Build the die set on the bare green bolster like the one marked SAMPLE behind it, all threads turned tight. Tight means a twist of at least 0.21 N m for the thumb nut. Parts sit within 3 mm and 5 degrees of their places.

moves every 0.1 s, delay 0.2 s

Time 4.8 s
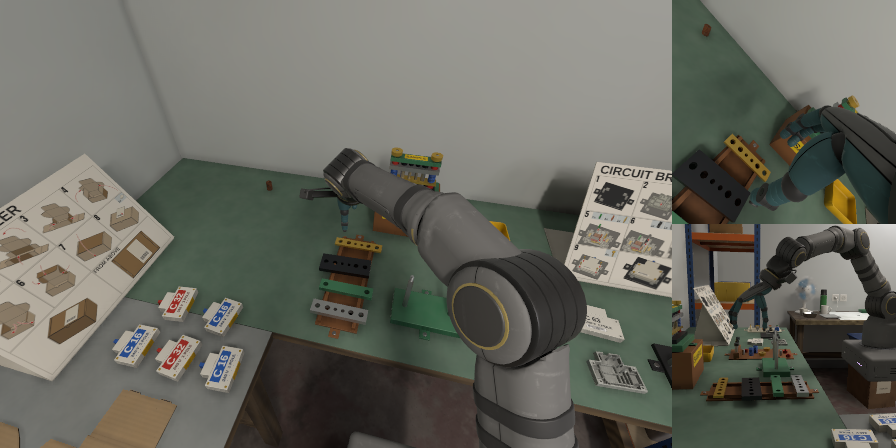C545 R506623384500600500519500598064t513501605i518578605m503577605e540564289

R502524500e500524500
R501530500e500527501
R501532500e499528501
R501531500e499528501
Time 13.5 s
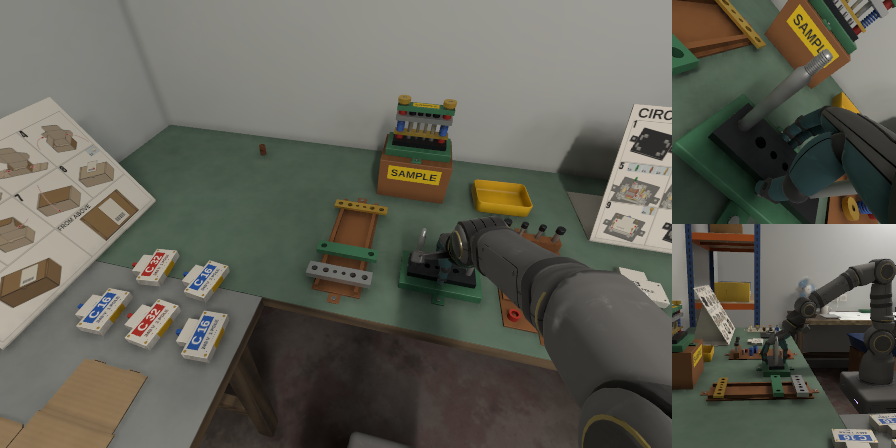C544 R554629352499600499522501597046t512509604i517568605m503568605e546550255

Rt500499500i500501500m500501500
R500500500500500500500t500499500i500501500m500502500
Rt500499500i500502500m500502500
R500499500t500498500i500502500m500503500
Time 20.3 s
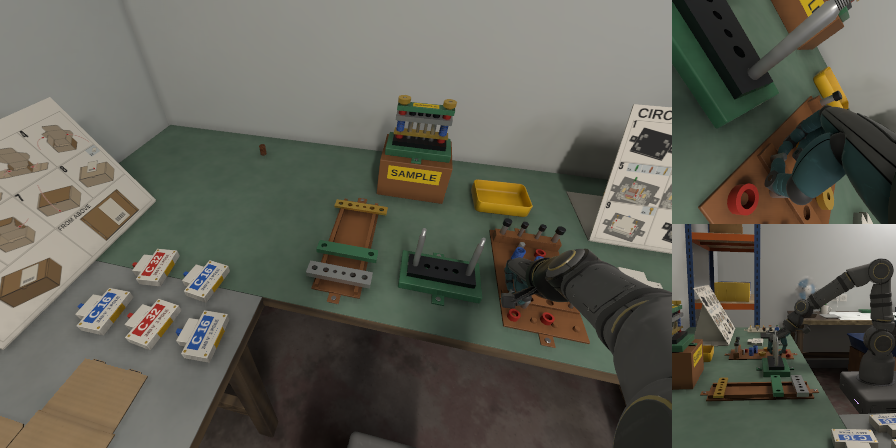C544 R587634341514599499506500600001t515528591i515546592m505536562e550550254

Rm500500497
Rt500503500m500500497
hold
hold
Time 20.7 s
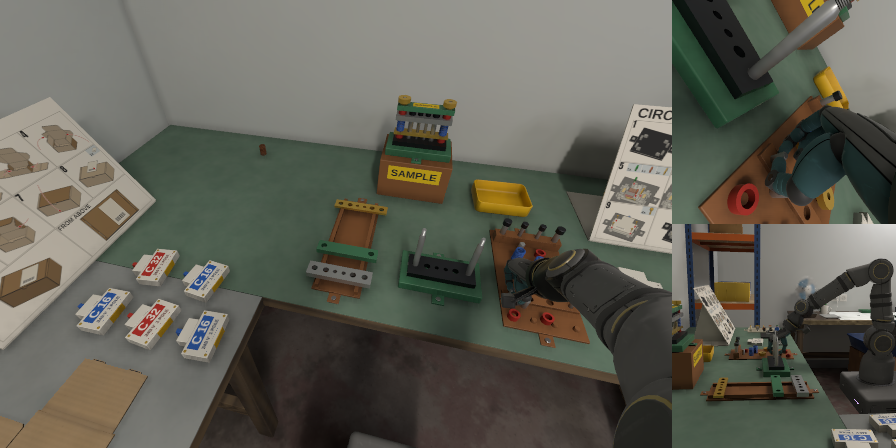C544 R587634341514599499506500600000t515529590i516546591m505537559e550550254

R500493501
R500483501
R499468501
R496456502
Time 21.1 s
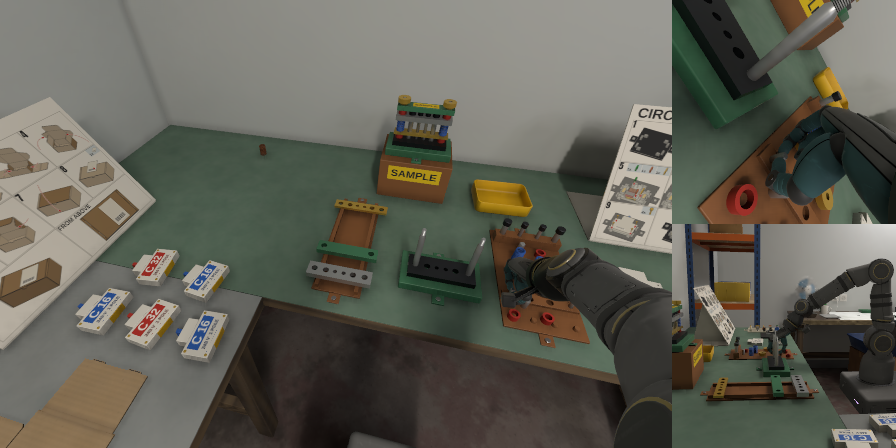C544 R587633341514599499506500600000t514529591i516546591m505537557e549550254

R490447504500501500500
R482443507500503500500
R473444510501504500500
R465449513501505500500
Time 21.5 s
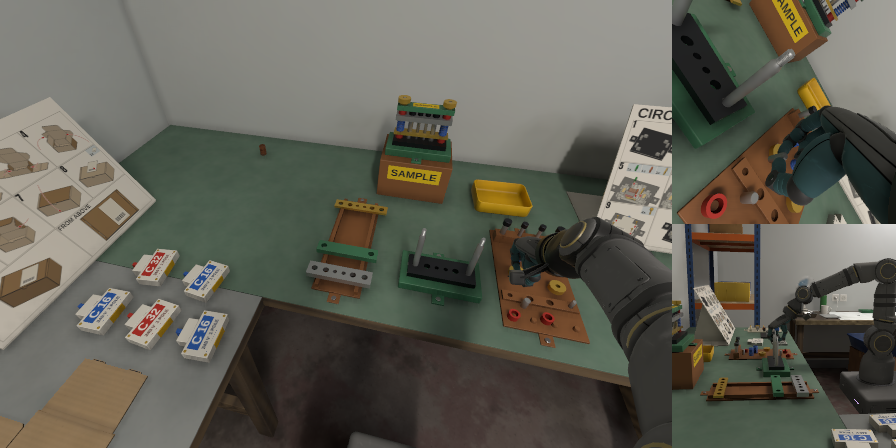C544 R585618342514599500506499600000t514529591i516546591m505537557e547549249

R458457516502506500500
R452466518502507500500
R449482519502508500500
R451500519502508500500
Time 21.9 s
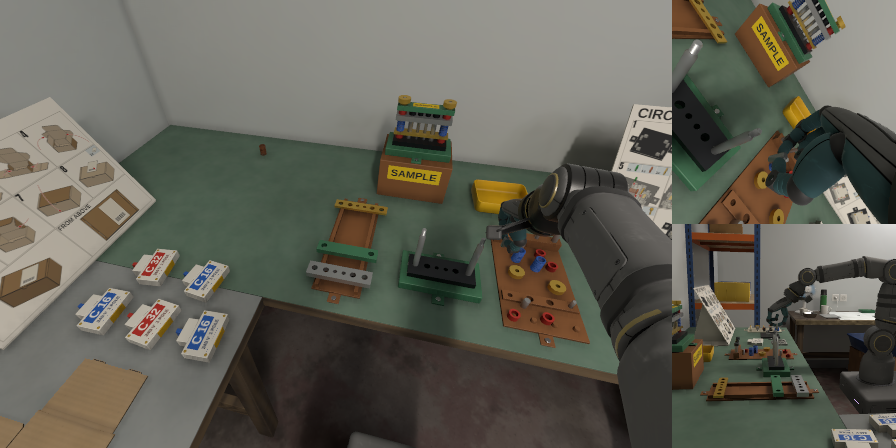C544 R572601346514599500513498599000t514529591i516546591m505537557e544550245

R459523516502506500500t501503499i500498500m500500499
R469540512502505500500
R481548507
R490548504
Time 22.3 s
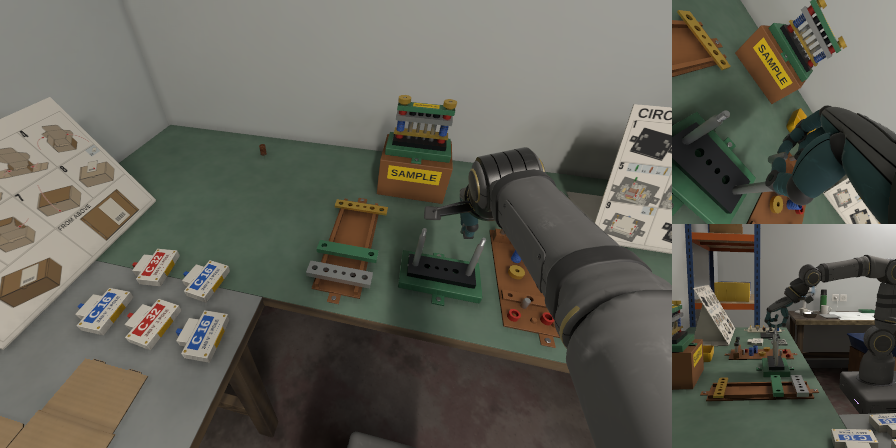C544 R557602352515599501521496598000t515529591i516546592m505537557e543550247

R496543502
R499538501
R500531500
R501524500
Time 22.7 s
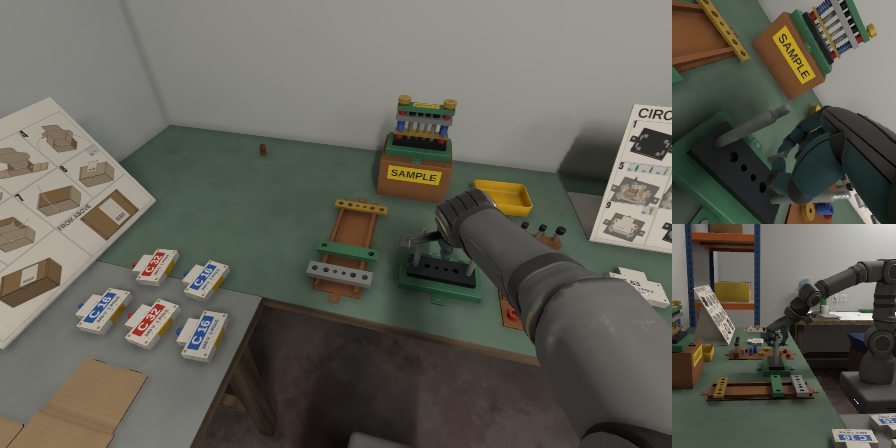C544 R553618353515599502523495597000t515529591i516546592m505537556e543549251

R501515500
hold
hold
hold
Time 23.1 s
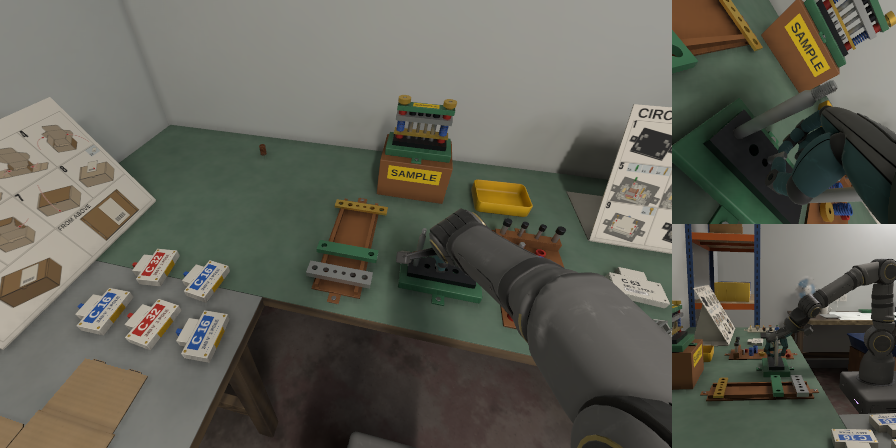C544 R553626353515599502523495597000t515529591i516546592m505537556e545550254

hold
R501500500501500500500
R501501499502500500500
R501502499503500500500
R501502499503500500500
R500503500
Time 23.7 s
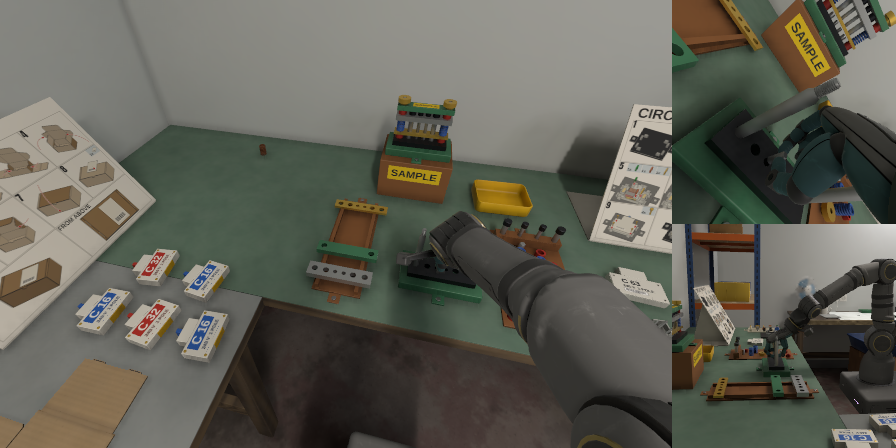C544 R553626353515599503523494597000t515529591i516546592m505537556e545550254

R500505500502500500500
Rt501502499i500497498
R501502500
hold
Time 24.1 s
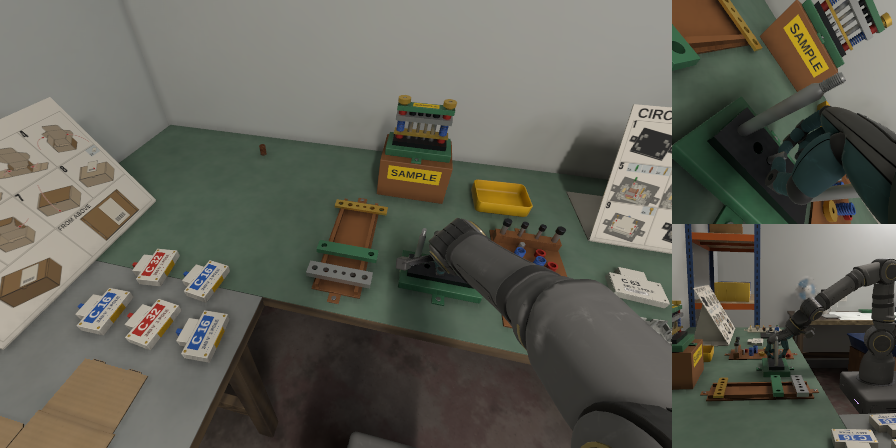C544 R553628353515599505523491597000t515529591i516546592m505537556e544550254

hold
R501503500
R501505500
R501505500
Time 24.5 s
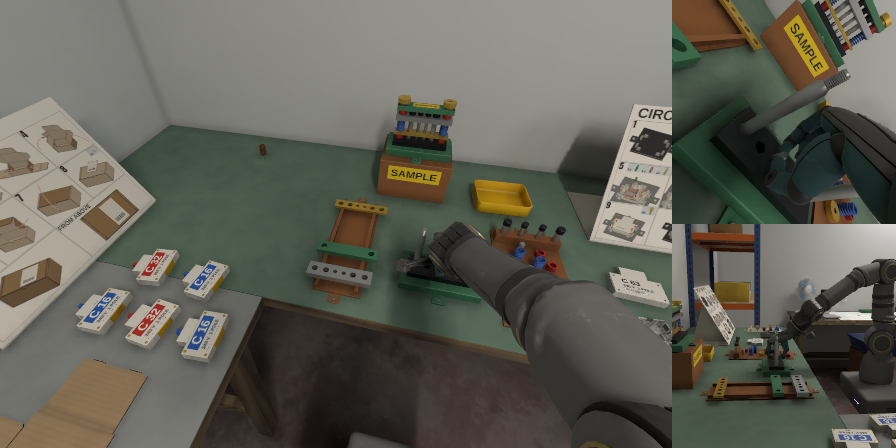C544 R553628353515599506523490597000t515529591i516546592m505537556e544550254

hold
hold
hold
Rt500502499
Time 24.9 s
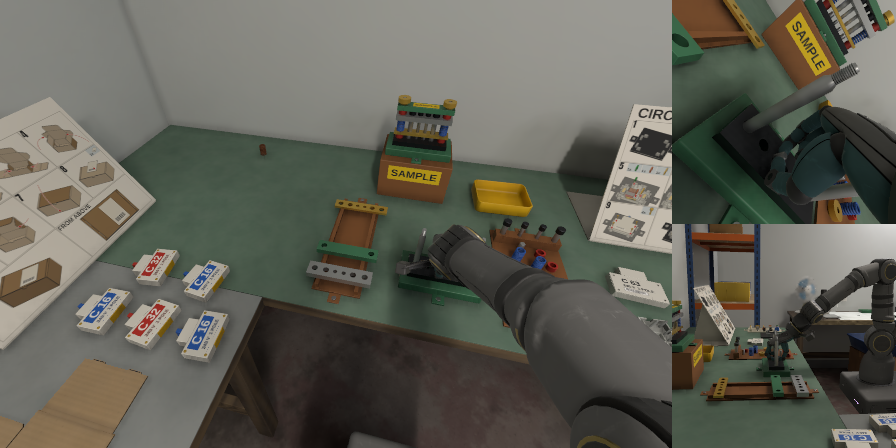C544 R553630353515599506523490597000t515529591i516546592m505537556e545550254

Rt500501500i500499500
Rt500499500i500501500
Rt500498500i500502500
Rt500498500i500502500
R500498501t500497500i499503500
R500492501t500495500i499507500m500500501
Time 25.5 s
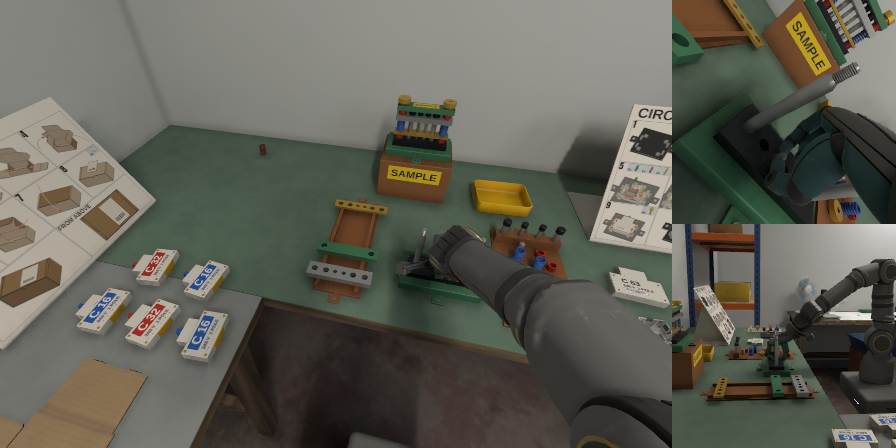C544 R553630353515599506523490597001t515528591i515547592m505537556e545550254

R500483500m500500503
R501468500t499498500m500500505
R502455500
R508445498499500500500m500500503
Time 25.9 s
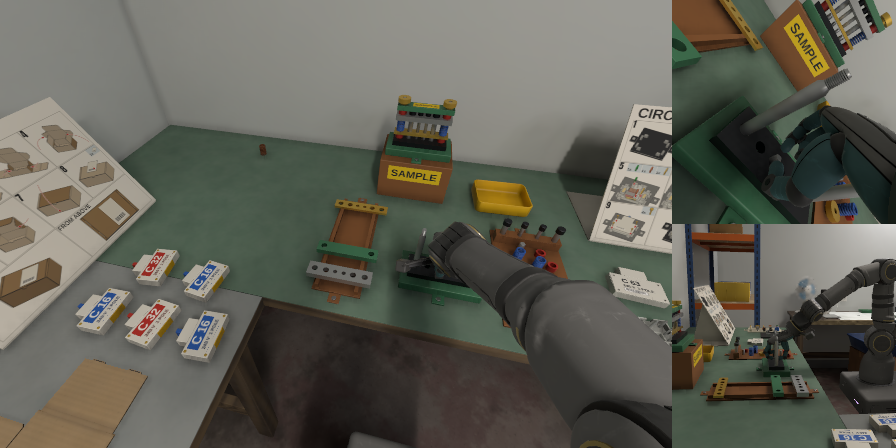C544 R553627353515599506523490597009t515524591i515553592m505536557e544550253

R517443495499501500500
R531451490498502501500e494501486
R544463486498504501500
R555480484497505501500
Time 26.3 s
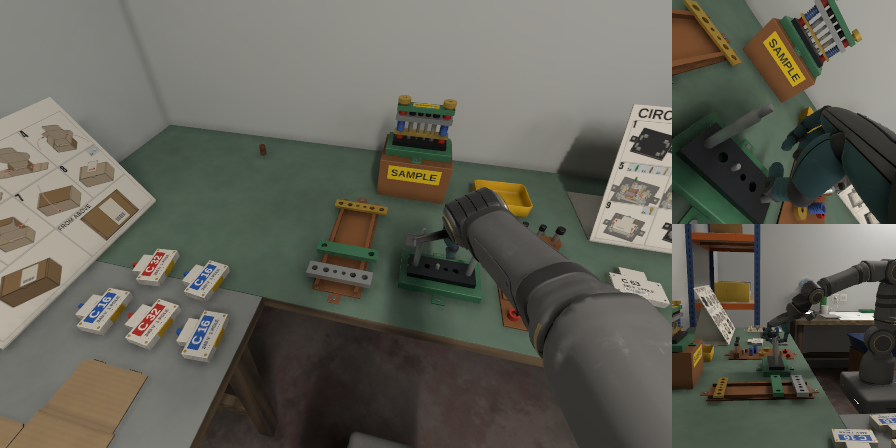C544 R555611353515599506523491597010t514523591i514555592m505536562e542550247

R560494482497505500500m500500501
R562506481497505500500
R562514481497505500500
R560521481498505501500
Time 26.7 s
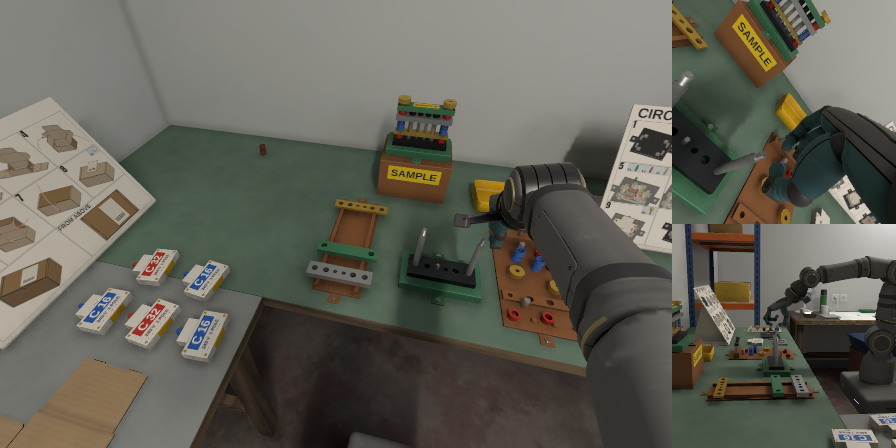C544 R572601347514599502528494596010t514523591i514555592m505536562e542550245

R559526482498505501500
R556530483498505500500
R554534483497505500500
R548537485497504500500
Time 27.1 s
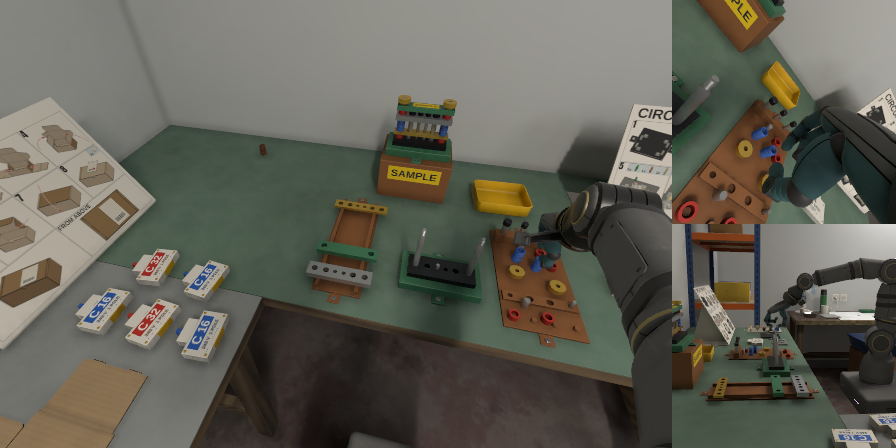C544 R592608341513599499533497594010t514523591i514555592m505536562e545549247

R541538487498504500500
R529532491
R517525495
R508515498
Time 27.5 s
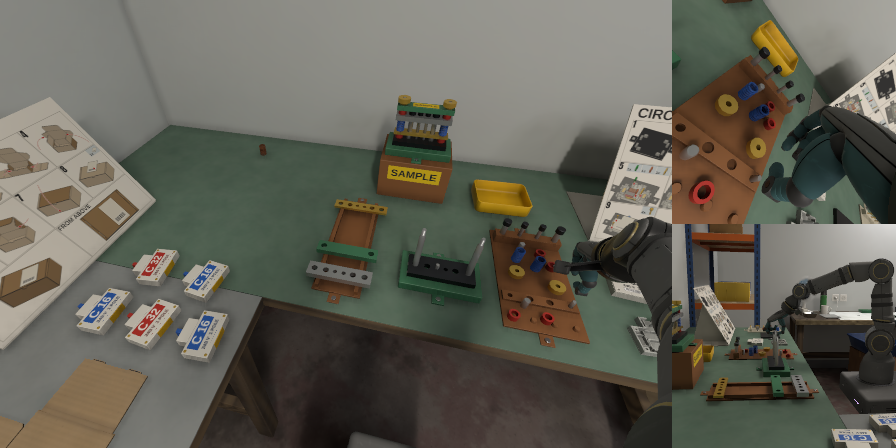C544 R609620336512599495538500592010t514523591i514555592m505536562e550550253

hold
hold
hold
hold
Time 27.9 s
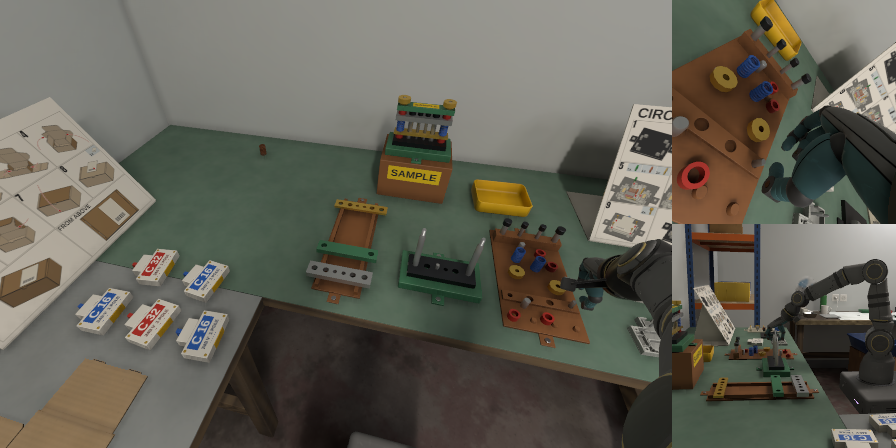C544 R613626334513599495539500592010t514523591i514555592m505536562e552550256

R500507501
R500515501
R500521501
R500521500
R500515500
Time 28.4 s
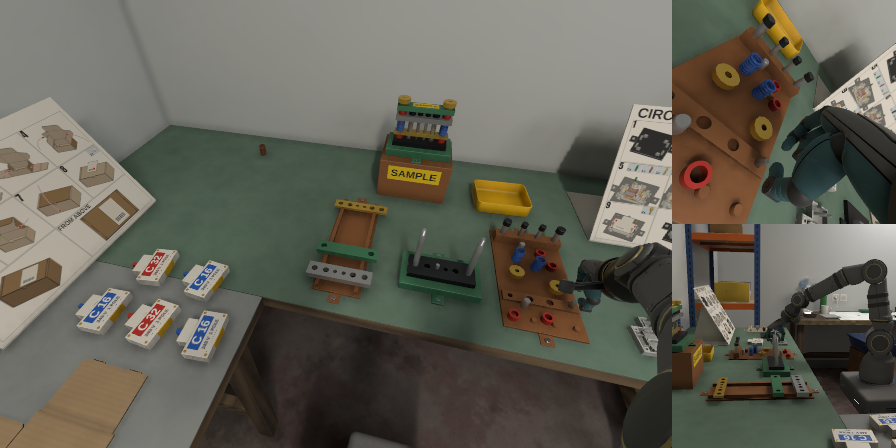C544 R613628334513599495539500592010t514523591i514555592m505536562e553550257

hold
hold
hold
hold
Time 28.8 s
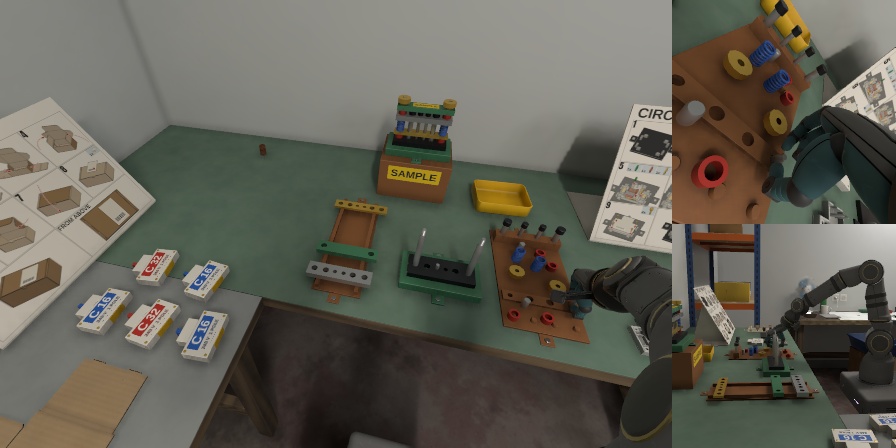C544 R613634334513599495539500592010t514523591i514555592m505536562e554551259

Rt501505500i501494500
hold
Rt500504500
Rt500502500i501494500
Ri501494500
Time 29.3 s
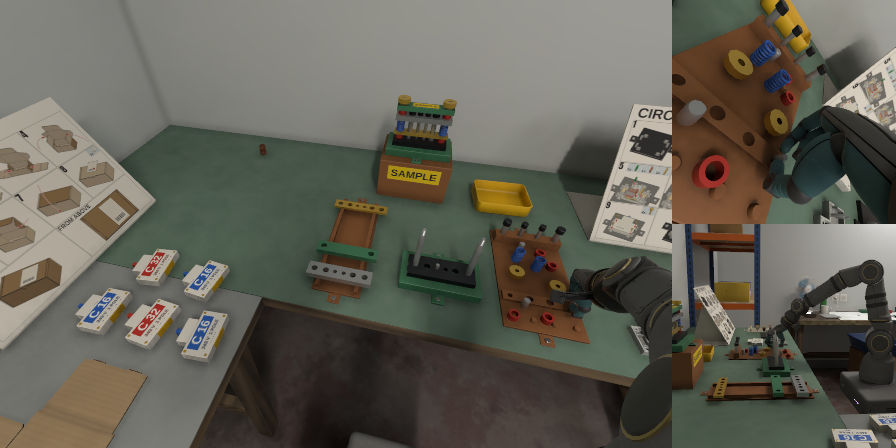C544 R613634334513599495539500592004t515527591i515550592m505536563e554551259

Rt500501500i501494499
Rt500499499i500499499
Rt500502498i500498498m500500498
Rm500500497
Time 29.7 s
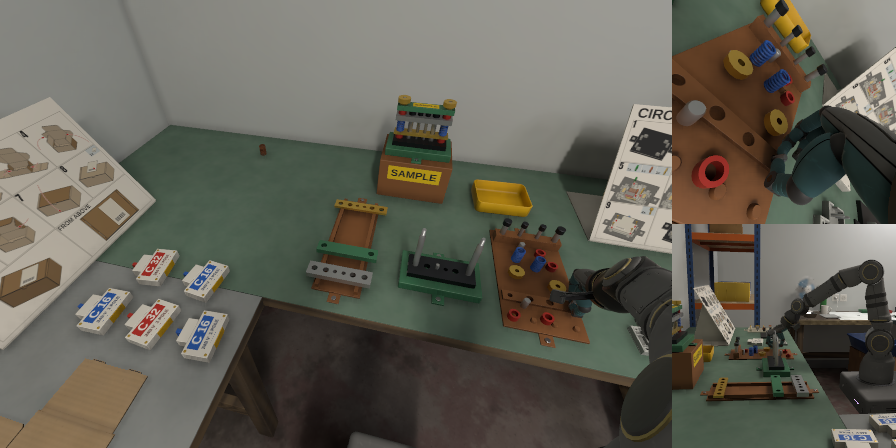C544 R613634334513599495539500592000t515528591i516545593m505536563e554551259

Rt500504499i500497499
Rm500500497
hold
Rm500500498
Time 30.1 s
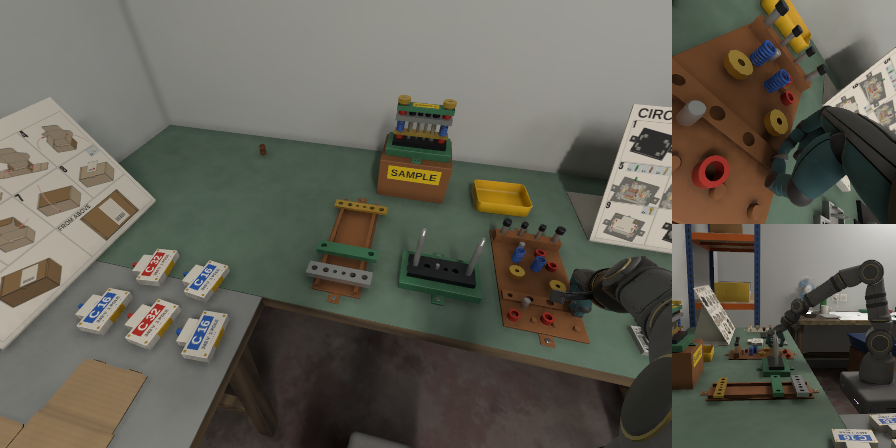C544 R613634334513599495539500592000t515528590i516545592m505536560e554551259

Rm500500498
R500499500
R500493500
R499485501
R493476503
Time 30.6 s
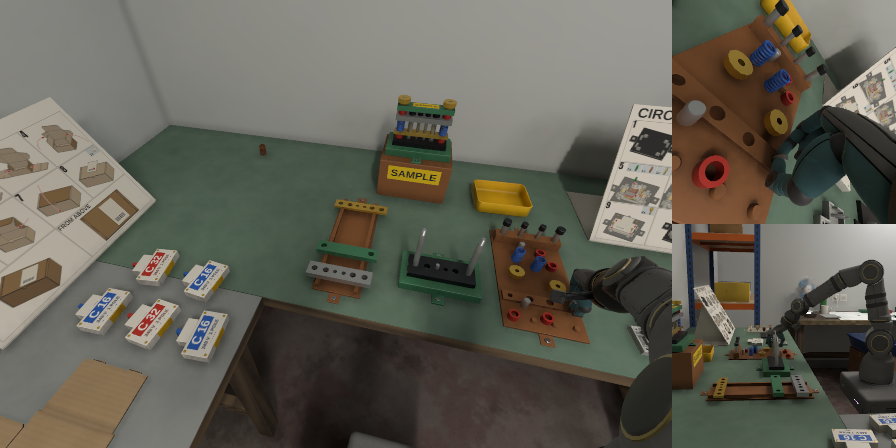C544 R613634334513599495539500592000t514528590i516545592m505536557e554551259

R485469505500499500500
R473462509500498500500
R463458512500496500500
R456456515501496500500
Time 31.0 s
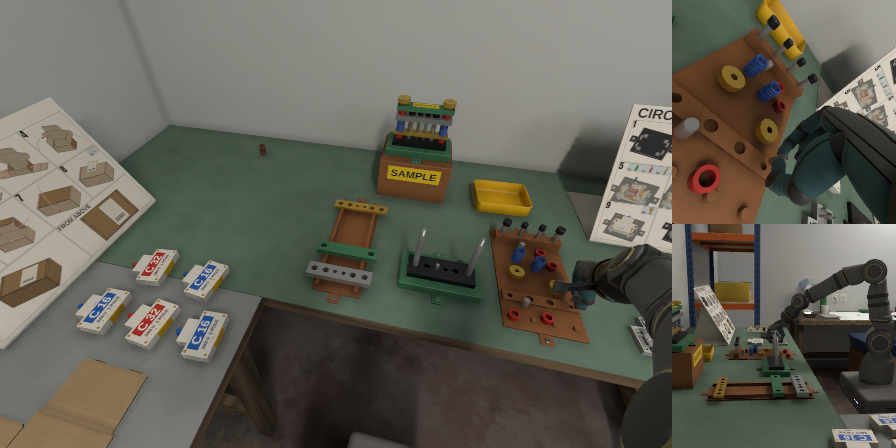C544 R611627335513599495539500592000t514528590i516545592m505536557e552550256

R452457516501496500500
R450460516501496500500
R449462517501495500500
R447466518501495500500
